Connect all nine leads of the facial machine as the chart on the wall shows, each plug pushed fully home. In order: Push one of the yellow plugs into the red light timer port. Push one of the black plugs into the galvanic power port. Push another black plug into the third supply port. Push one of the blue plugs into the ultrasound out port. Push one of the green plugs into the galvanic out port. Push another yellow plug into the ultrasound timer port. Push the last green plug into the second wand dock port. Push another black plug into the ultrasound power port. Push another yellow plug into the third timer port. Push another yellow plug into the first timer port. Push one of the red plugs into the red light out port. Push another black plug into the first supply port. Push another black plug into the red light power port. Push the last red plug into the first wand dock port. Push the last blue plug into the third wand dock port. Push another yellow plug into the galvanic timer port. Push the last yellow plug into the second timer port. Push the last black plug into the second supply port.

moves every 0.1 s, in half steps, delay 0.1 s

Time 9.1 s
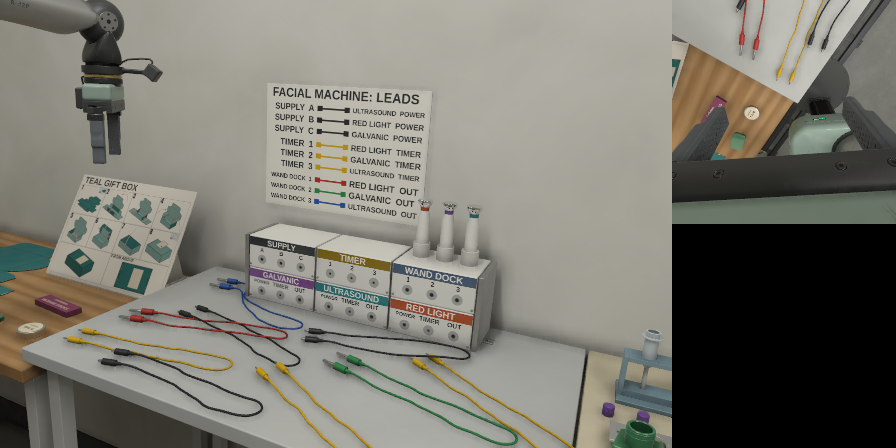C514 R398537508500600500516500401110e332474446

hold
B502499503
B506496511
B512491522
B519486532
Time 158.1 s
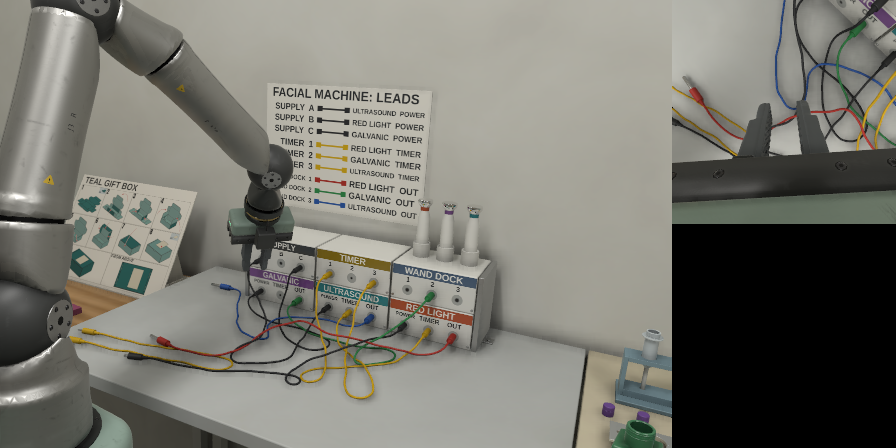C514 R458586507481589541591500542023e418478434

R389508485496468498500
R396522485496470498500
R404540487496470498500
R417564487496468498500
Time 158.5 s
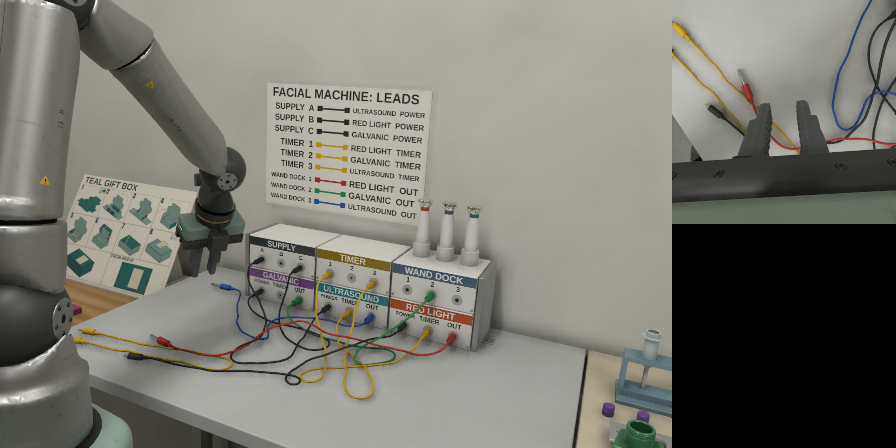C514 R435591504474591533578500562023e414477429

R433582490496470498500e488518562
R453582494496474498500
R466570494498478499500
R481556494498486499500
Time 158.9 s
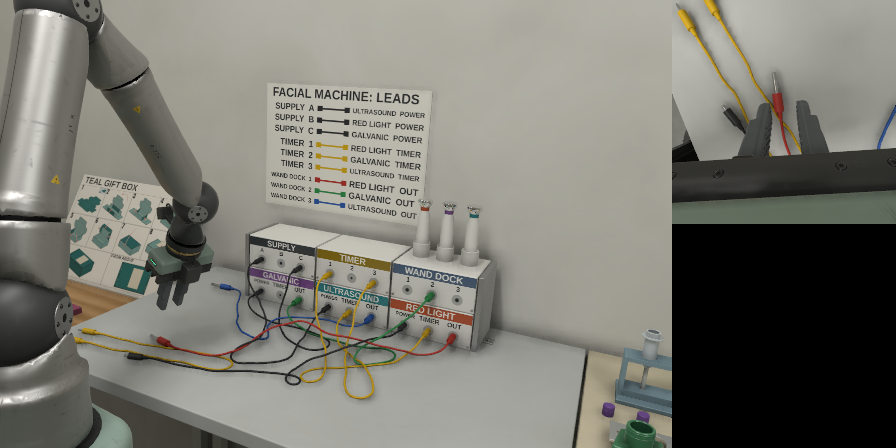C514 R423609503469592525564500577023e413481443

R491540496
R496520498500498500500
hold
R500500500
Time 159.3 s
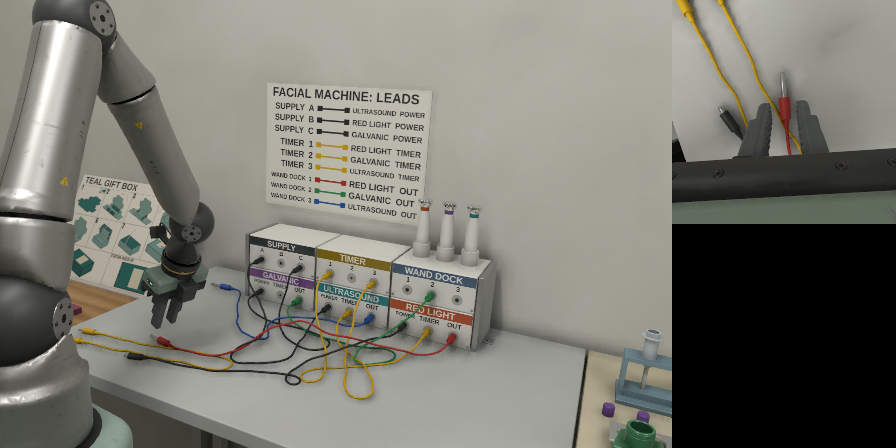C514 R422614502469592524561501579023e413484448

hold
R499502502501500498496
R487512512
R475522520
R474532522500502500500
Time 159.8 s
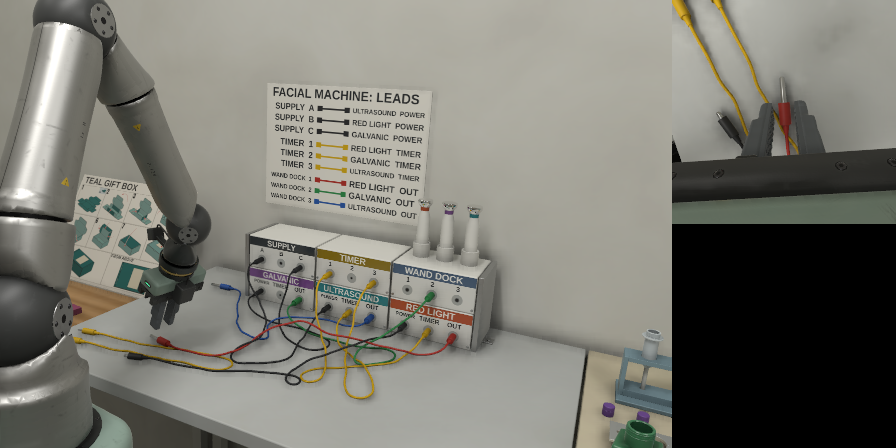C514 R420616504469592524561500579019e413484449

R481538516
R497534503
R513526490
R520512482
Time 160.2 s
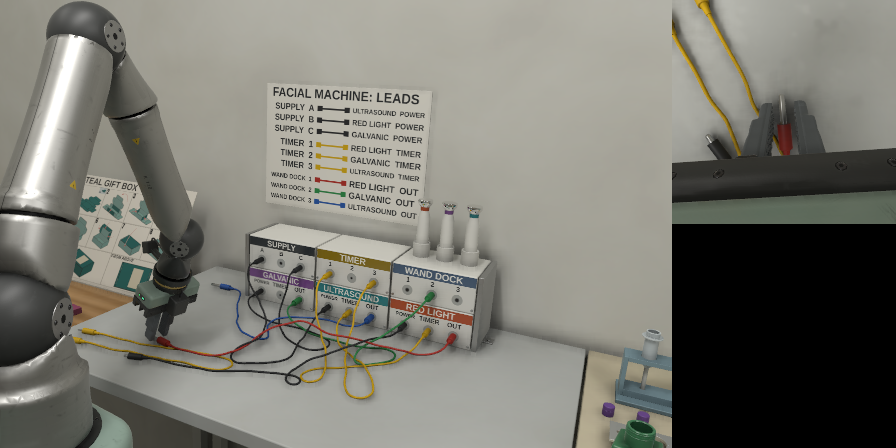C514 R418624505470592524562500578019e414489457

R520504482e506500500
R519504484
R515504489
hold
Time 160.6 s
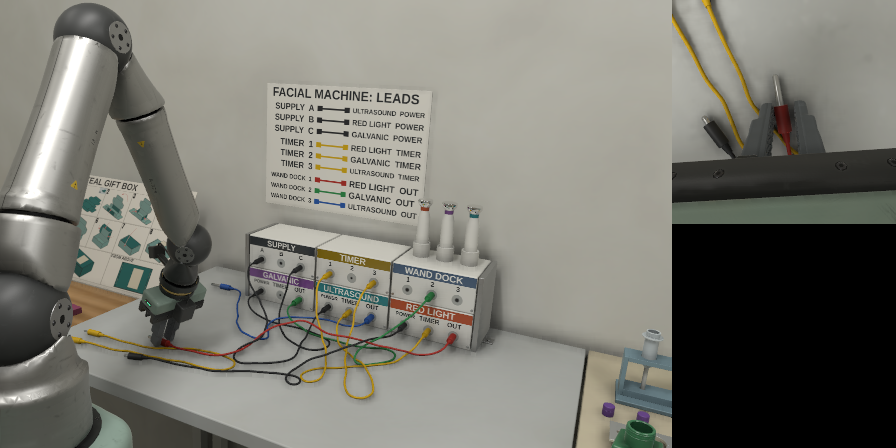C514 R421624503469592524562500578019e416489457

R506502496
hold
hold
hold
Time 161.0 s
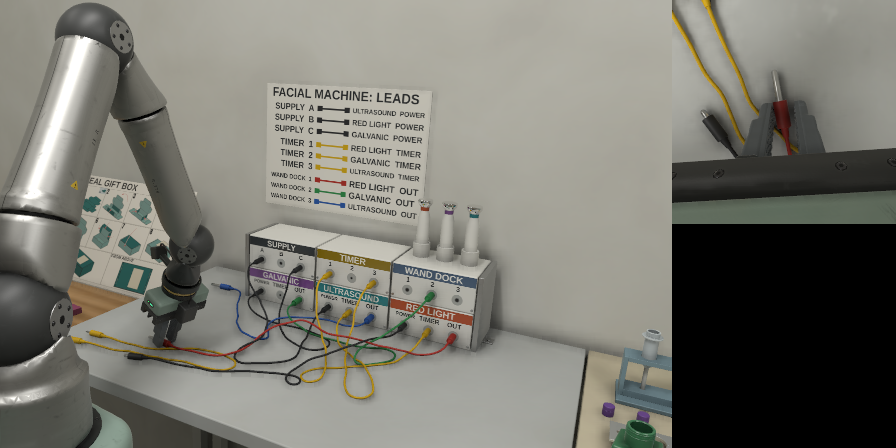C514 R422624502469592524562500578019e416489457

R503504497
R504506495501500498481
R504506495
hold
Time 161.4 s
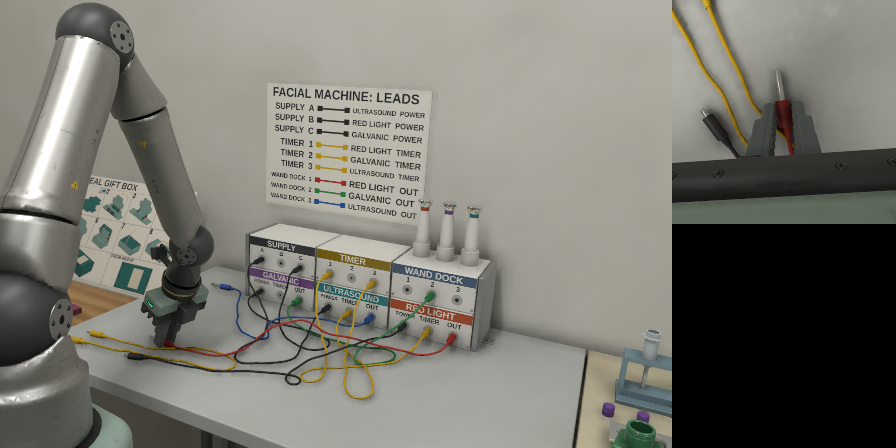C514 R422624502469592525562500578013e416489456

hold
hold
R504504500
R504498500
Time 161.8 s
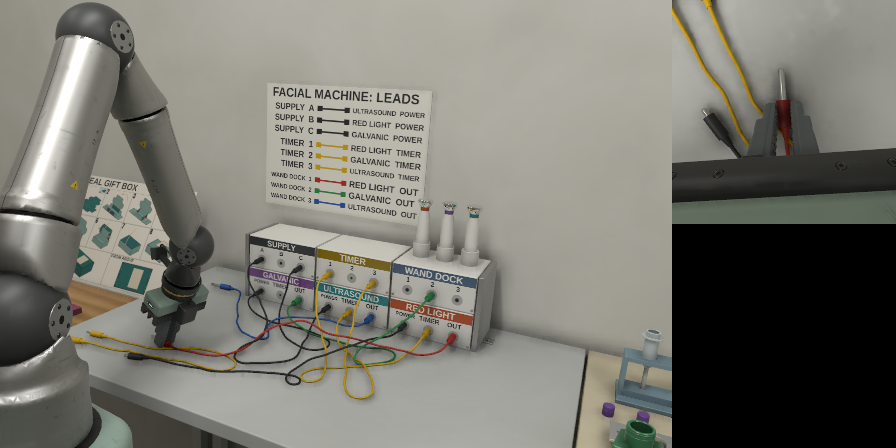C514 R422624502469592525562500578013e416489456

R504488500
R503472499
R506452500500508500500
R514434503500518500500
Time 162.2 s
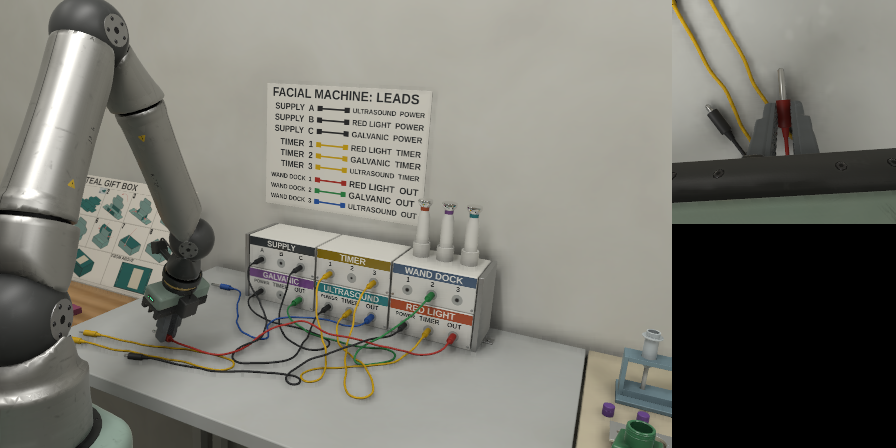C514 R423620501470592525563499578013e416487453

R529420503500526500500
R544414503500530500500
R567426506500534500500
R588448506500534500500
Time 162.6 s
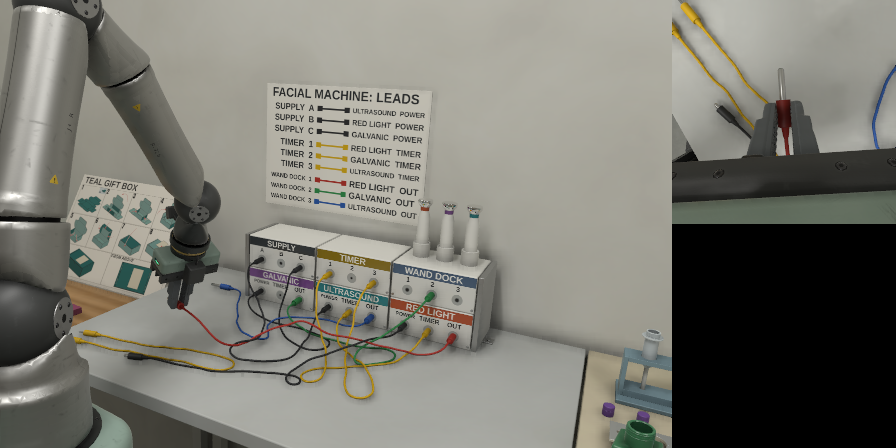C514 R433600502477592532580499560013e414478434

R601470507500534500500
R605486507500534500500
R605496507500534500500e514512534
R608500505500534500500e516516539
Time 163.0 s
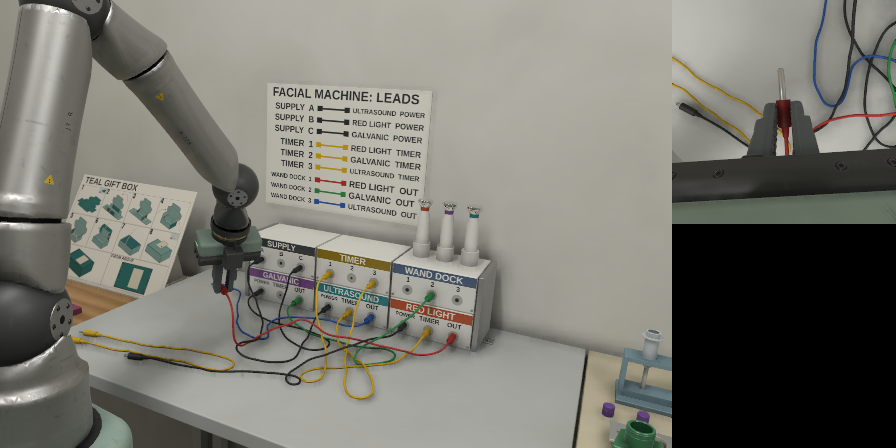C514 R456596503485592536593500538013e417479437

R608500505501534498500e521518539
R608498505501534498500e525518538
R606498505501534498500e528522542
R606500505501534498500
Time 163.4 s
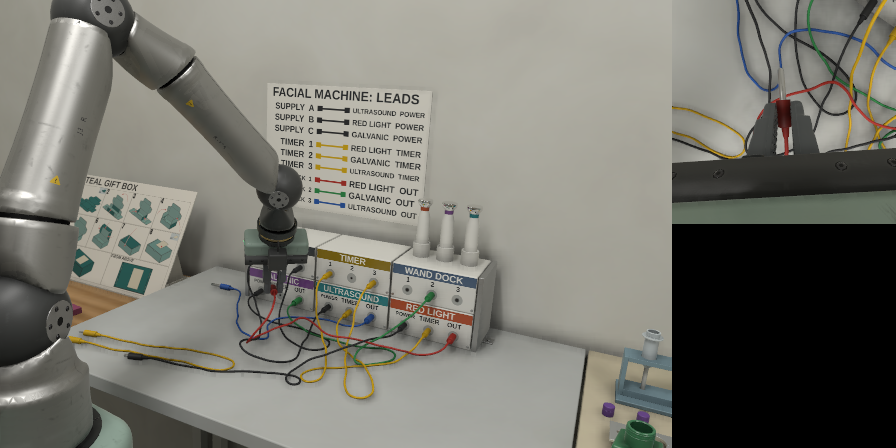C514 R480596505496592539599499512013e423484446

R608500505500534500500
R608500505502534501500
R606500505503534499500
R607498503501534498500e536538543
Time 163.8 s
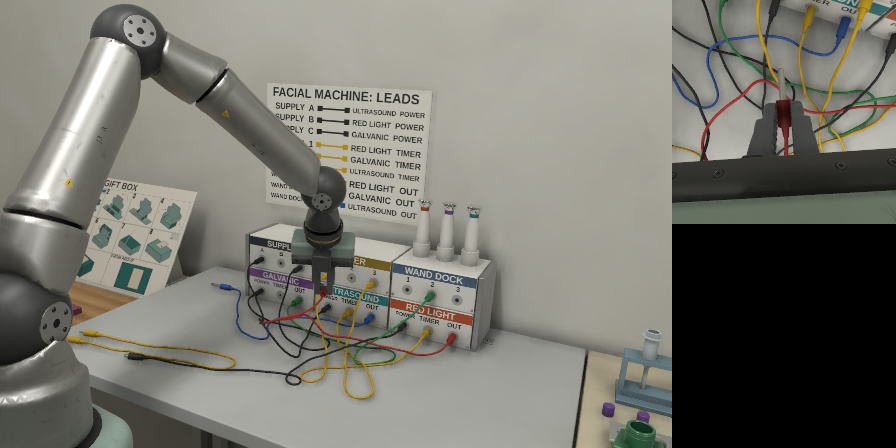C514 R504596505506592539599500486013e431491455

R608500505501534498500e537544546
R605504508501532498500
R591510511500528500500
R573514517500524500500
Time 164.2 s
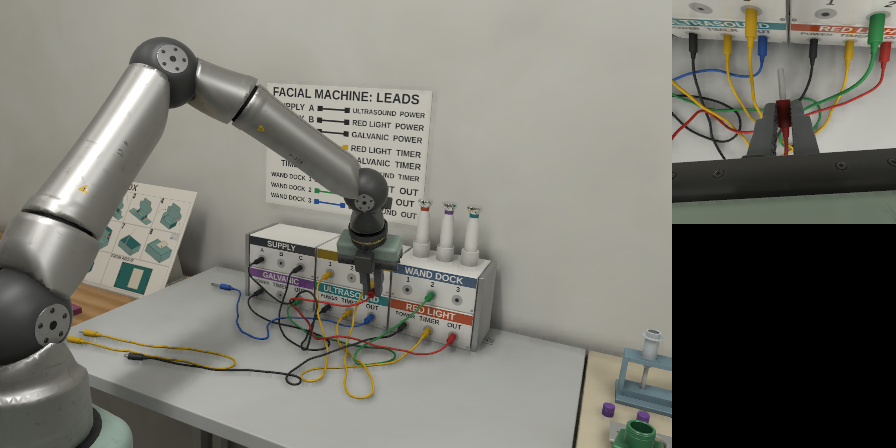C514 R527597507515592537593500463013e441501465

R548518520501516498500
R527518518501508498500
R513512512
hold
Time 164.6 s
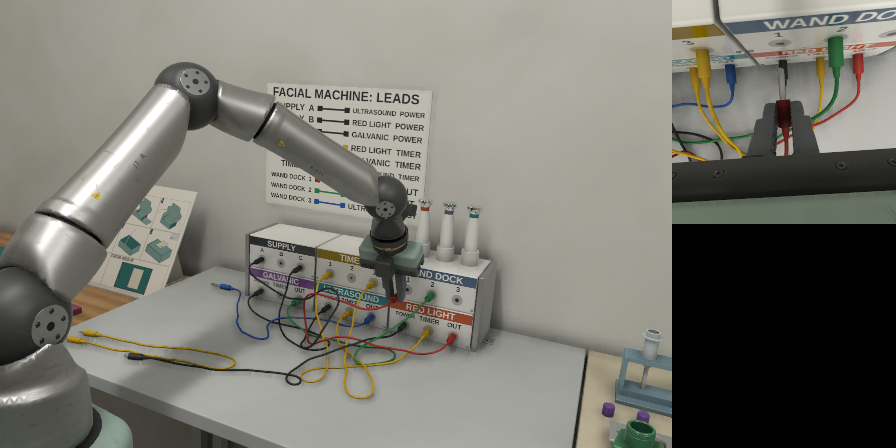C514 R534600511518592535589499455013e445507469

hold
hold
hold
hold
R506502511500502500500
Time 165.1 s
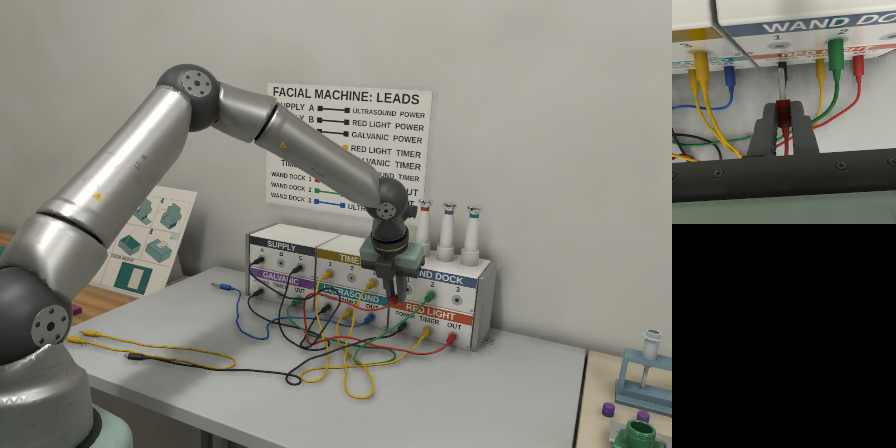C514 R534600511518592535590499455013e445507469

R512502522
R512504522
R508502516
R505498513
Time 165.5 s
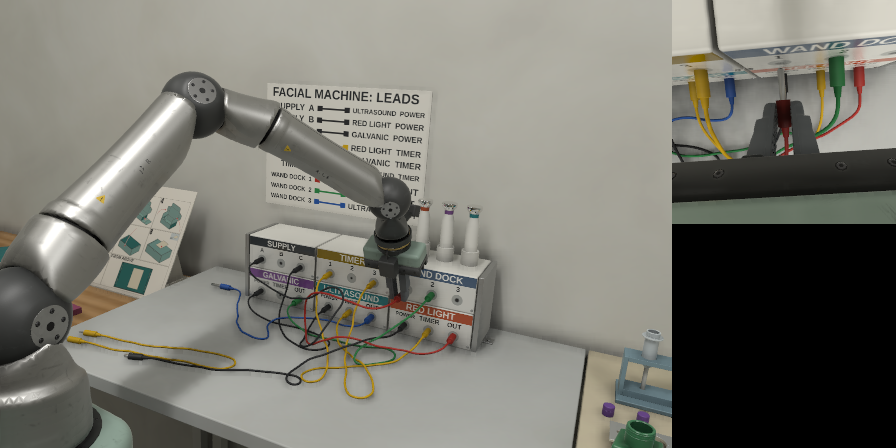C514 R537601515519592535589499455013e447510471

R504500510
R505500509
R505500509
R504500506
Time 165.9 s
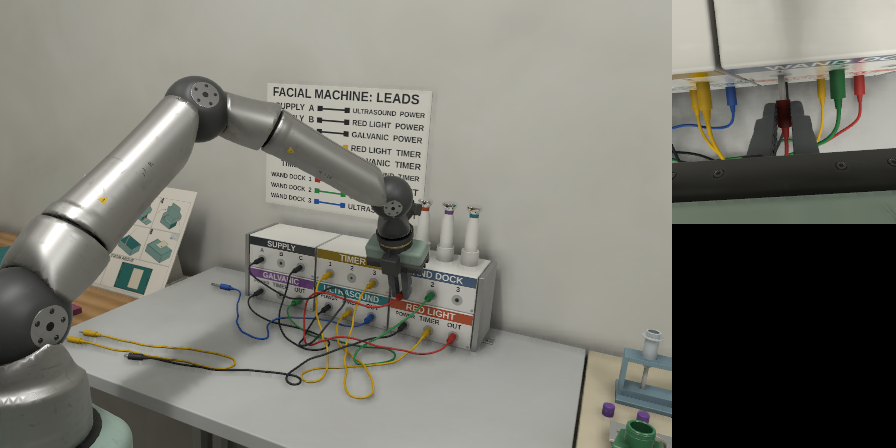C514 R538601517519592535589499455013e447511472

R501500503
hold
hold
R503500508
R507500514e504516512
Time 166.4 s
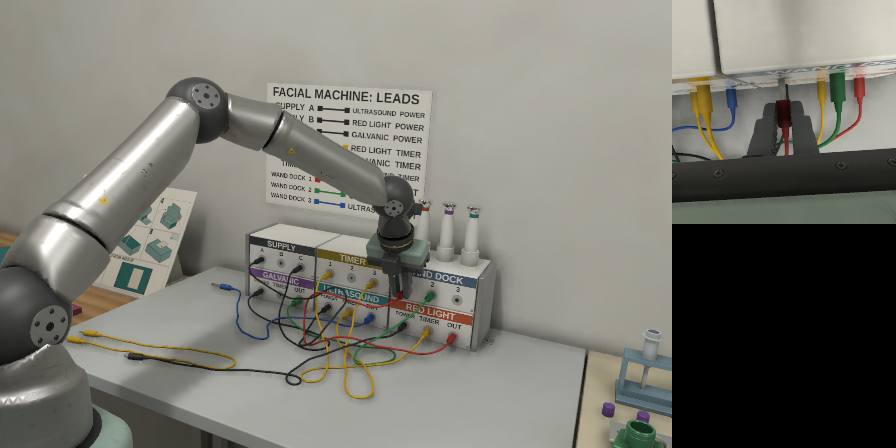C514 R538601518519592535589499455013e448512472

R509500519
R511500520
R511500520
R513502527
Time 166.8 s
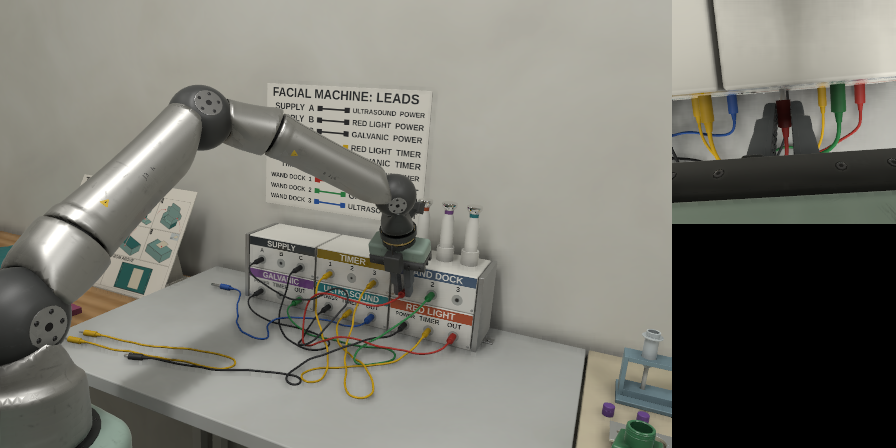C514 R539600520518592534589500455013e449515474

R515502528
R514502525
R511502522
hold
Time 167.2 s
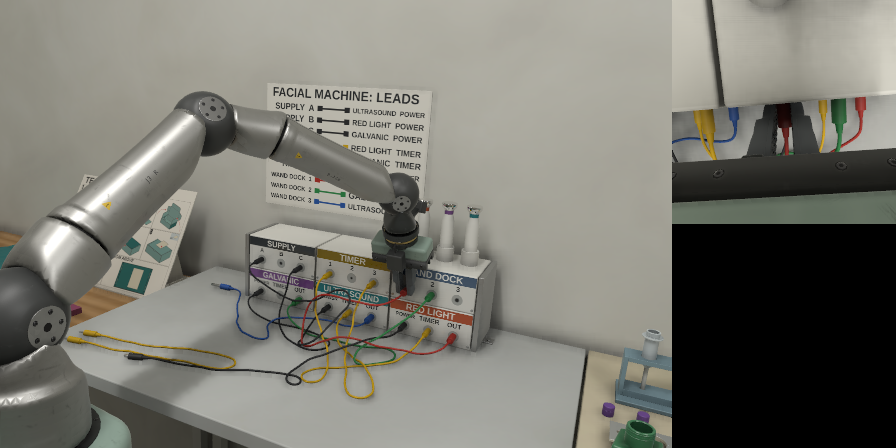C514 R540600522517593533589500455013e450517475

R506500511
R502500501
R500500500
R500500500503500499500
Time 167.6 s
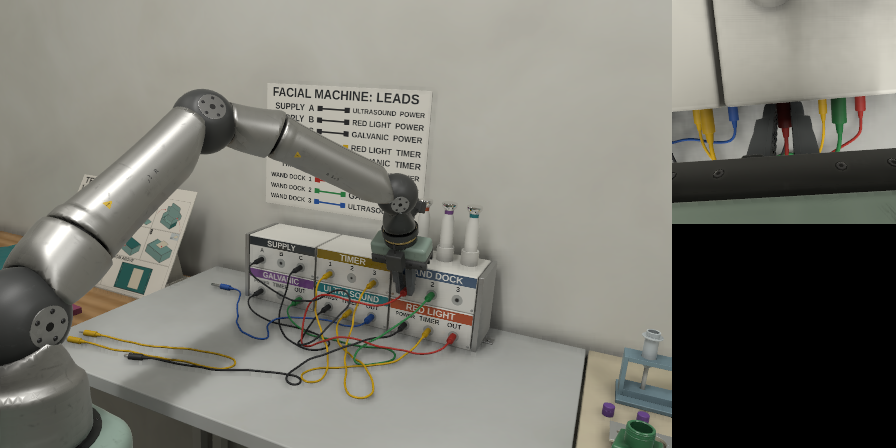C514 R540601522518592535589499455013e449516474

hold
hold
R500500500500500500512
hold
hold
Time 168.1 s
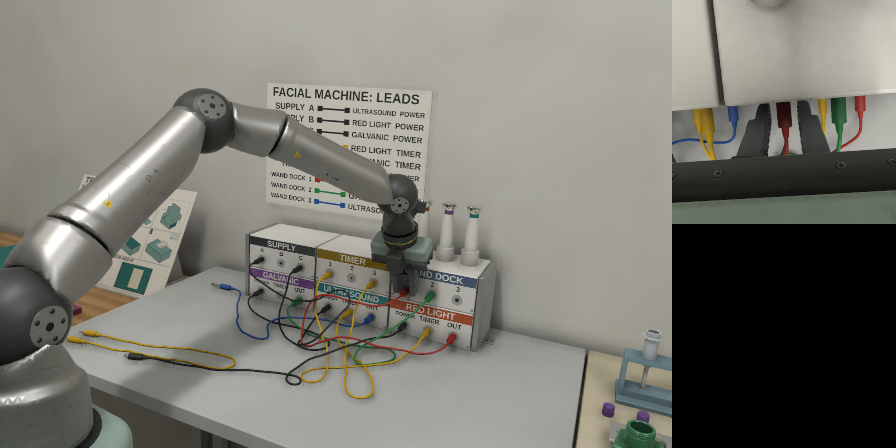C514 R540601522518592535589499455025e449516474

hold
R498498499
R499496497
R497490492
R492480482
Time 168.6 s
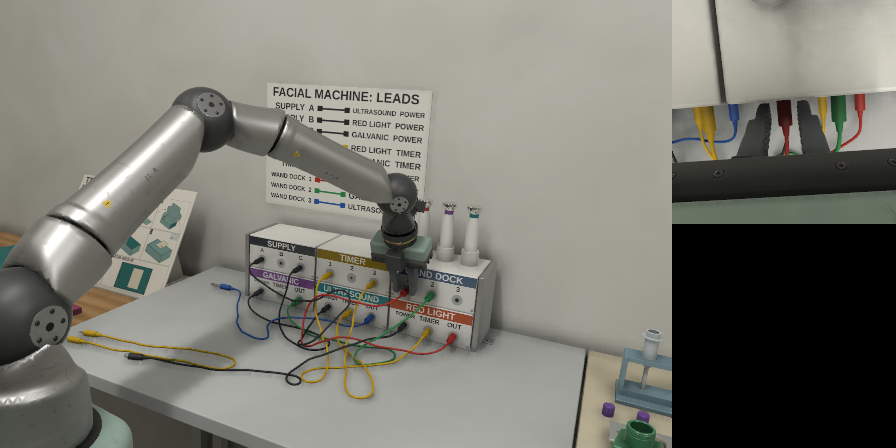C514 R540600521518592535589500455025e448514473

R475468477497494501500
R455460477494484504500
R437466491490476504500
R417480512485470505500e456478501
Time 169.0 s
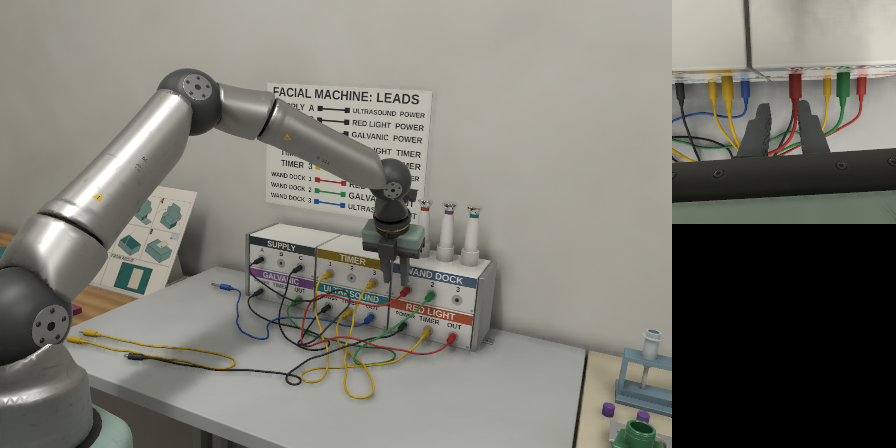C514 R531592517513594533594499465025e443507470

R408494529484468507500e452490513
R407502537483466504500
R411502539484466502500
R412504540484468502500
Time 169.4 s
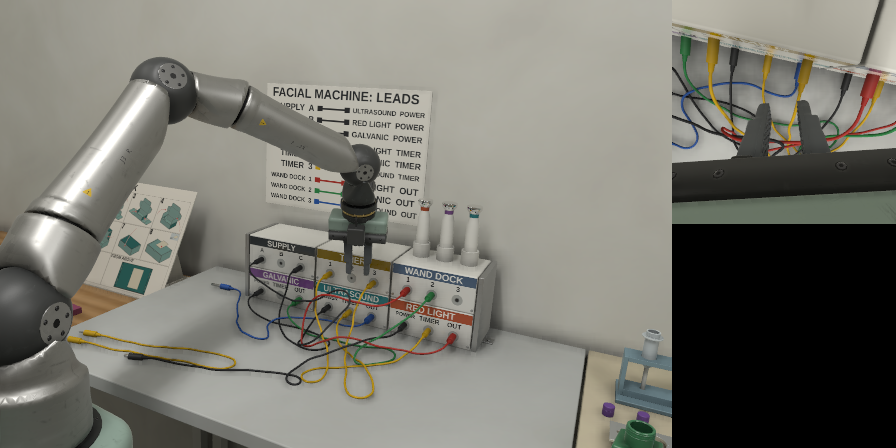C514 R510591525503597523599499490025e432504472

R412504540484468502500
R412504540485468500500e455506516
R411504539486468498500e452508517
R412504540484466498500e455508516
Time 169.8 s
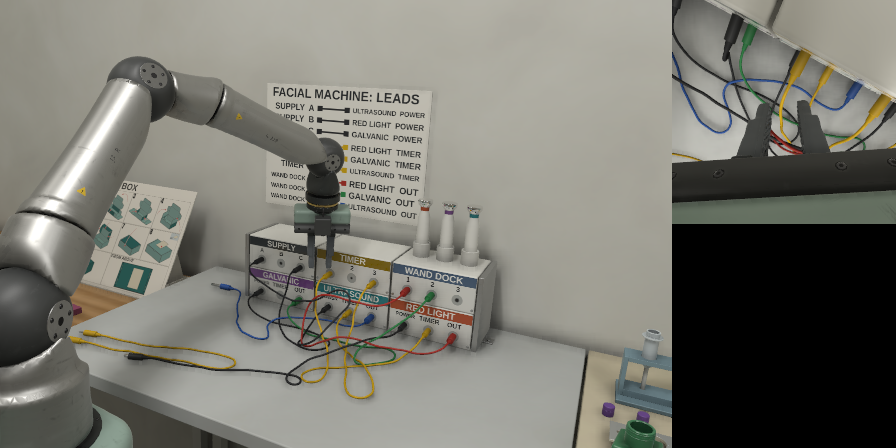C514 R491592533499599512599499514025e423505475

R414504540484466498500e456510517
R415504539484468496500e456512517
R415504539487468495500e455514514
R414502540487468495500e455516514
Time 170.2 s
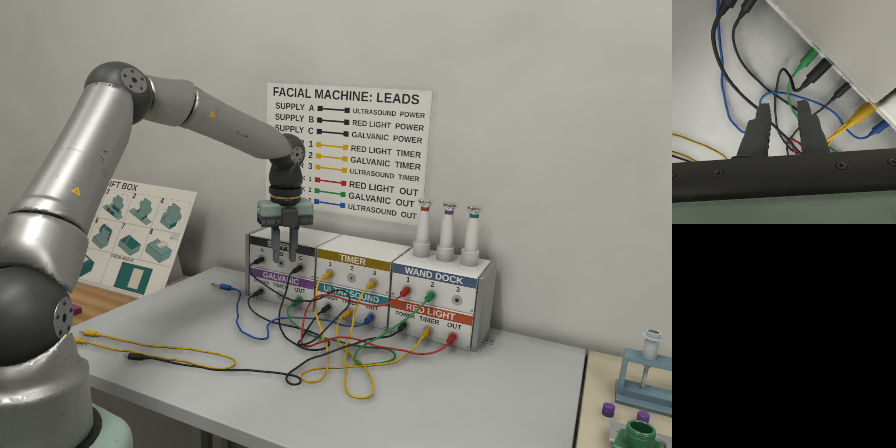C514 R471593542501600500592499539025e413508479

R416502541485468494500e456520517
R414504540486468492500e456522517
R416506541489468491500e456526517
R419508545489466491500e459532520
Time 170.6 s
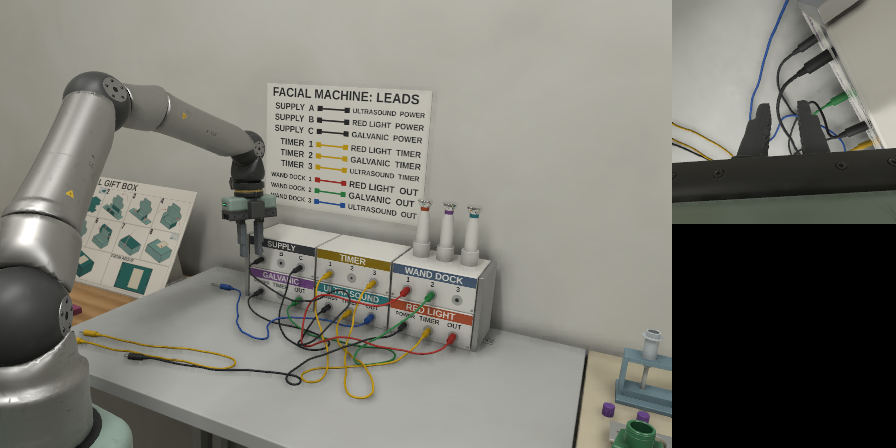C514 R455594550507599491581500558025e405511481

R429514551489466491500
R439526559489468489500
R457542567489468489500
R479554571490468487500
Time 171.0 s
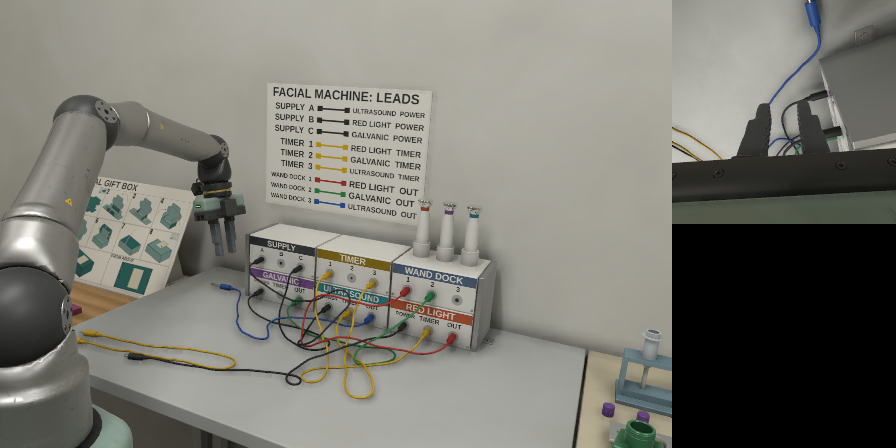C514 R440598563518597485564500577025e398521487

R495558565492470488500
R501556555496474490500
R503546540497480492500
R503538525500488496500
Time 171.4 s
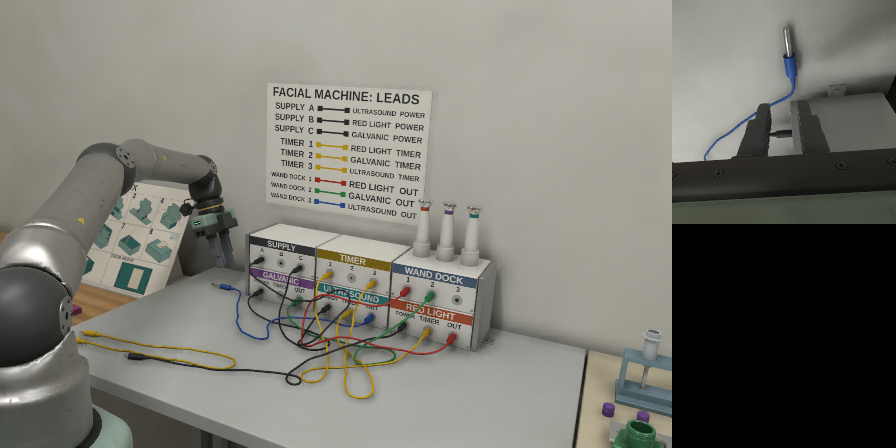C514 R439611577530594485544500590025e402545498

R502526512501494498500
hold
R502502501
hold
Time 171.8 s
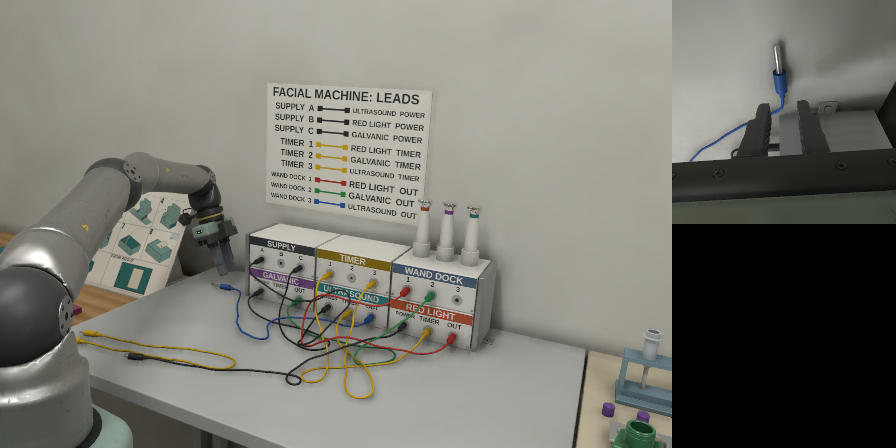C514 R439615578531594486542500591025e403548499

hold
R498516499500502500500
R499532497
R499540497
R499538497
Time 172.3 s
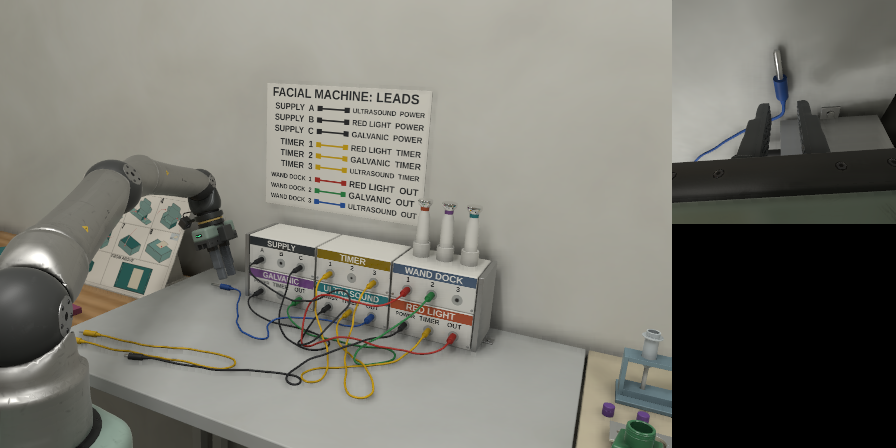C514 R439618578531594485543500590025e403549499

R500528500
R499514502
hold
R500502500
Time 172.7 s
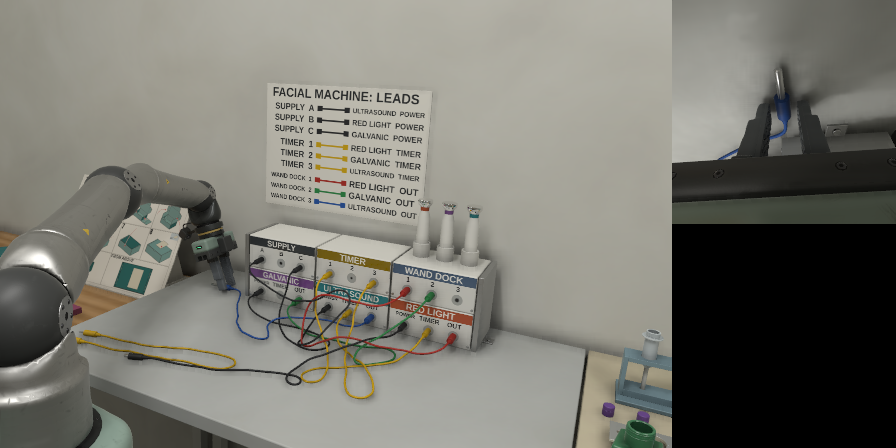C514 R439624578531594485543500590025e402552499

R500502500500500500475
R500500500
hold
hold
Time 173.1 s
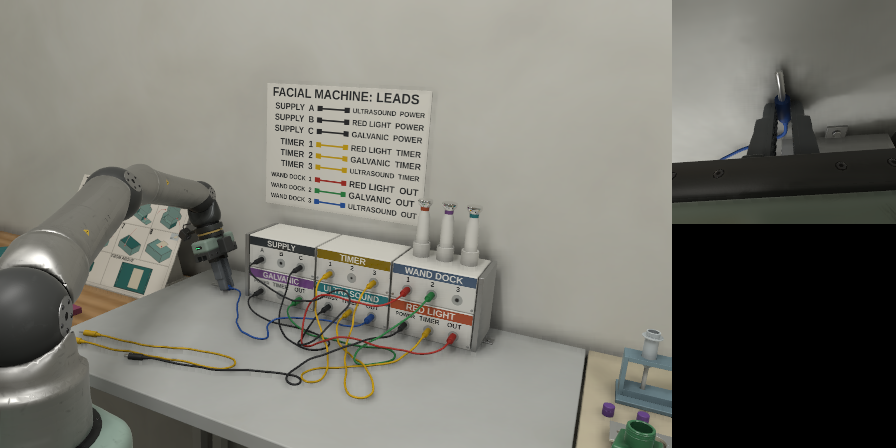C514 R439624578531594485543500590012e402552499

hold
R500498500
R500494500
R500484500
R499476497500498500500
R485468489500492500500e470464490
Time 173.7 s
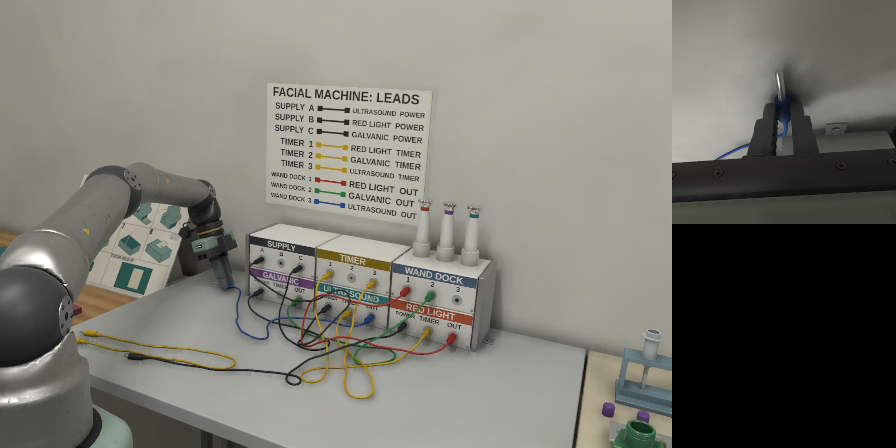C514 R439622578531594486542500591012e402549499

R465464479500486500500
R444474464500482500500
R430490454500478500500
R425504450498476499500
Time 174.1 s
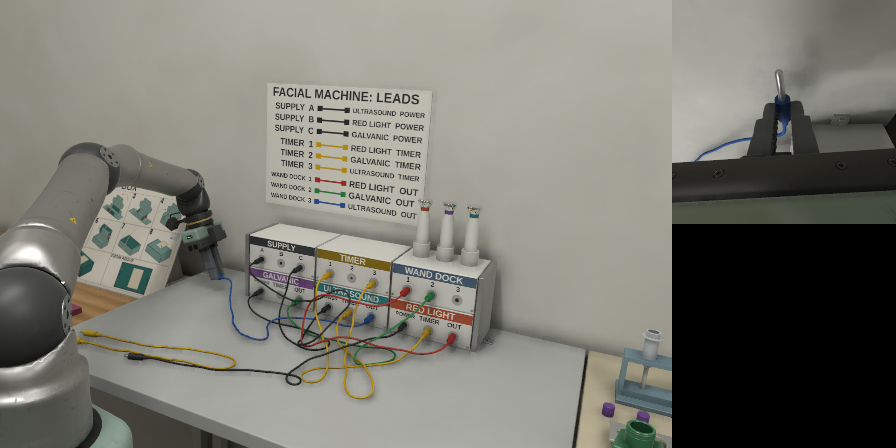C514 R430616572532594490532500595012e388534492

R430514454498478499500
R453526468500484500500
R475532483500490500500e473500491
R492530494
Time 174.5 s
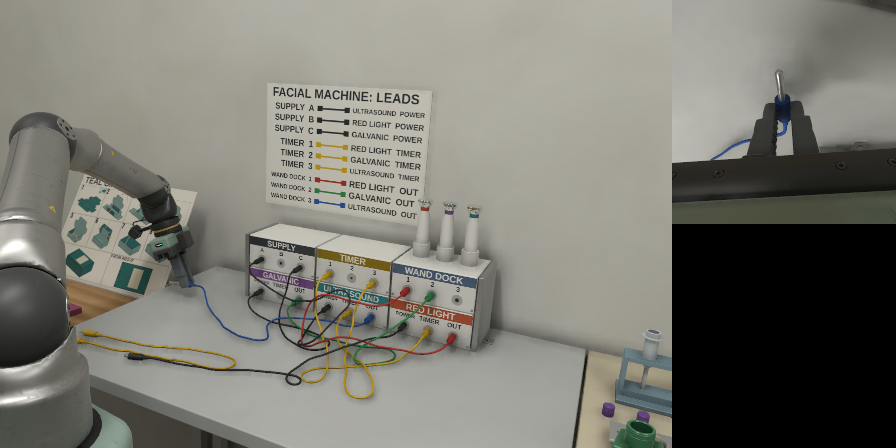C514 R417619564534594494518500598012e379528486

R496522500500498500511
R500512500
hold
hold
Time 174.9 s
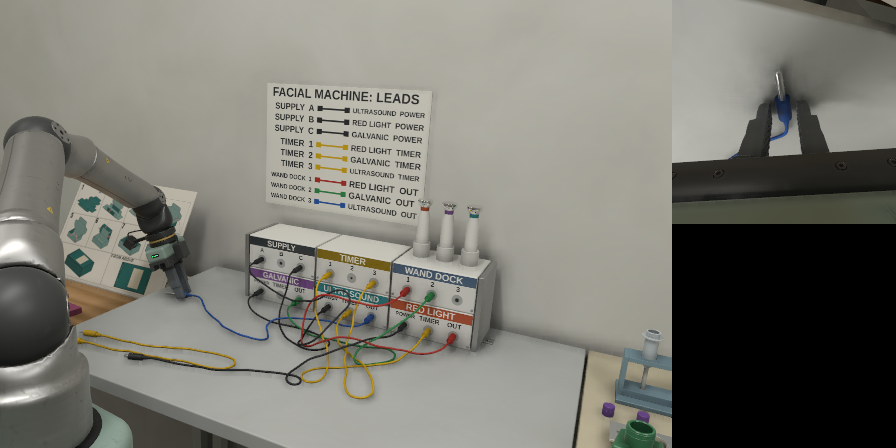C514 R416624563534594495516500599023e377530487

hold
R500500500499500502500
R500500500500500506500
R499500502503500514500
R497502501504500521500
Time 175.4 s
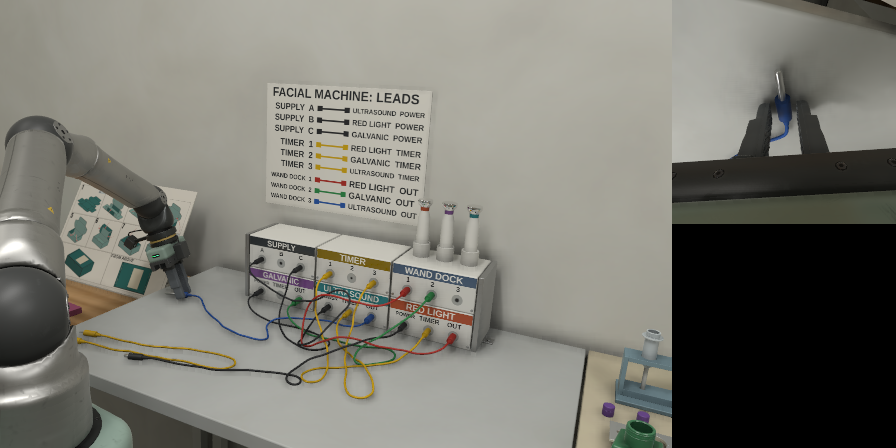C514 R416624563531595495516500599023e380528487

R498504499503500525500
R496502500504500528500
R496502500506500528500
R497502501506500528500
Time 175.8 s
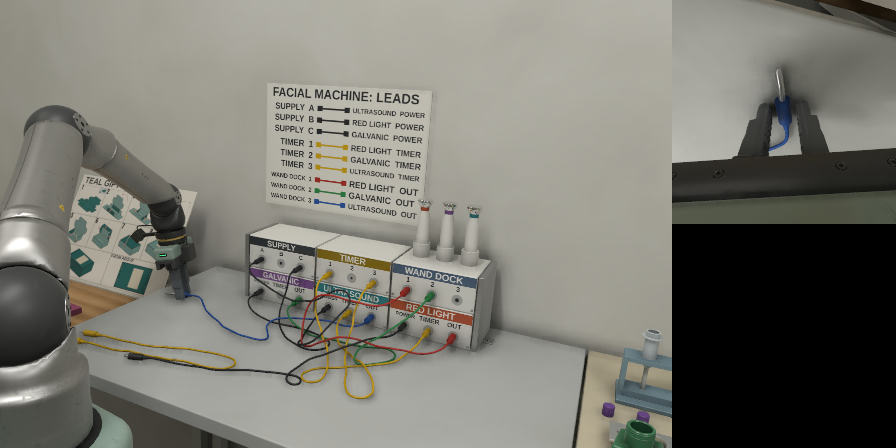C514 R415625563512599498516500599023e390523487

R497502501503500529500
R498498499503500529500
R501498498504500528500e548490500
R500498500506500528500
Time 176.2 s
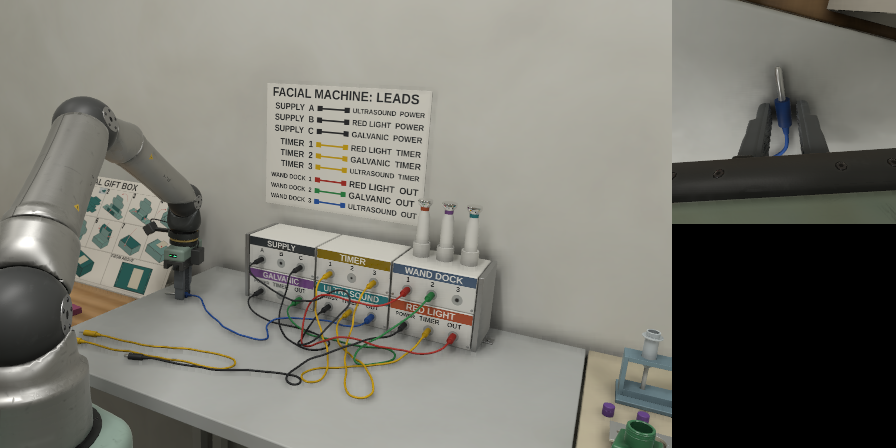C514 R415625563493600501516500599023e399521487

R499498502505500530500
R500498500504500528500
R500498500502500516500
hold
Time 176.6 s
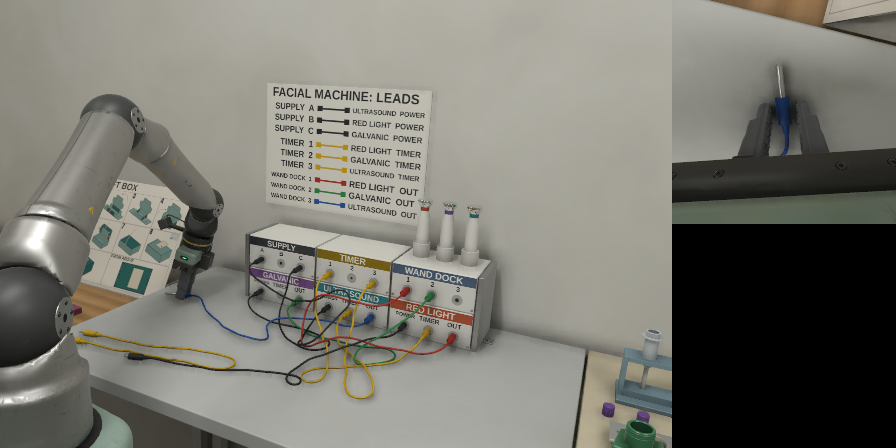C514 R415625563472596504516500599023e410520487

hold
R500502500
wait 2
R501500498
R501500498500500500477
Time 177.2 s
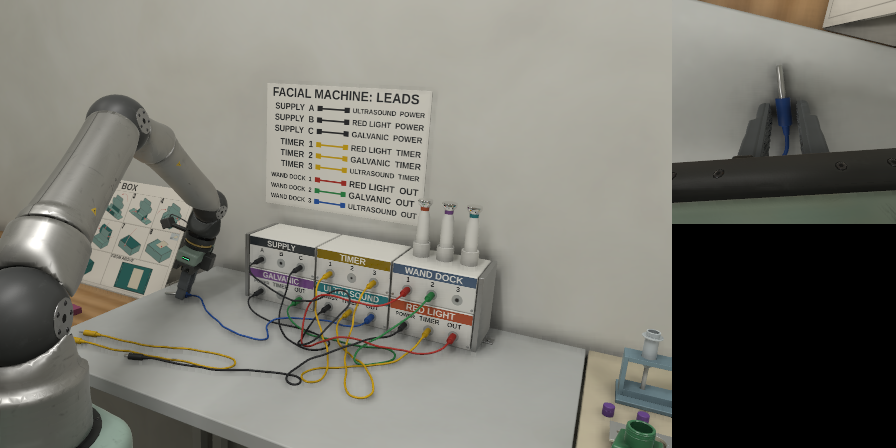C514 R415625563470595505516500599023e411520487

hold
hold
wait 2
R500498500
R500494500
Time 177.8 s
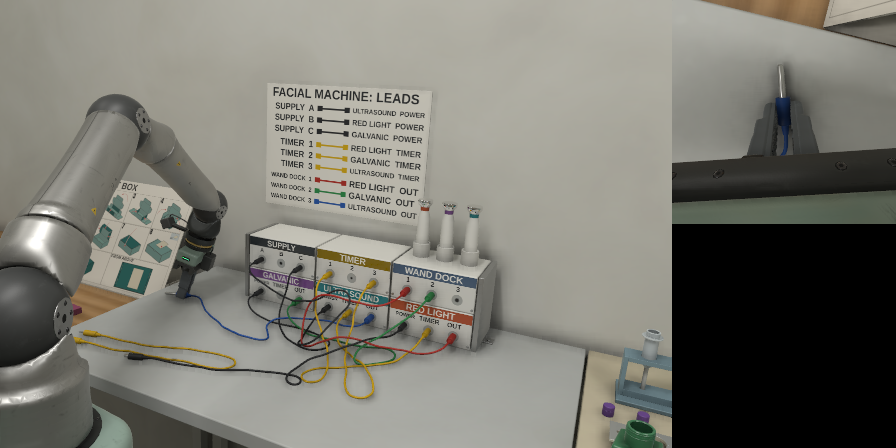C514 R415624563470595505516500599012e411520487

R500482500
R501468498500502500500
R504450491500510500500
R507432483500518500500e488452467
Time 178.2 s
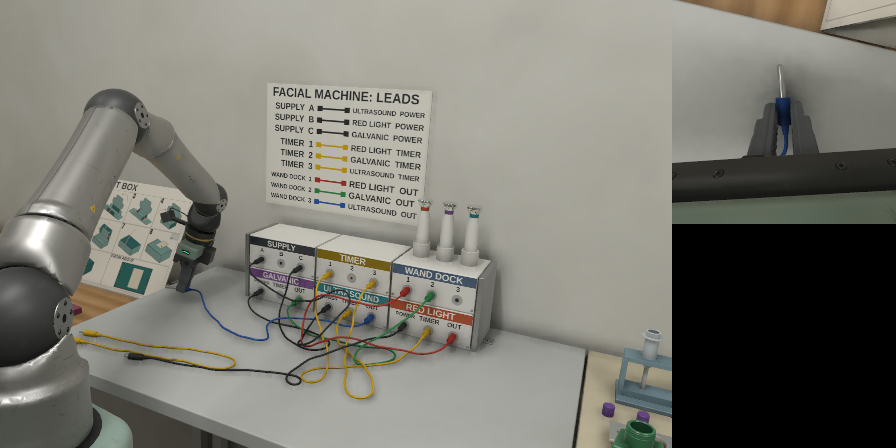C514 R415618562470595506519500598012e411515484

R515418469500526500500e486436451
R525416454500532500500e493428439
R549430444500532500500e504434439
R569448442499532502500e513448447
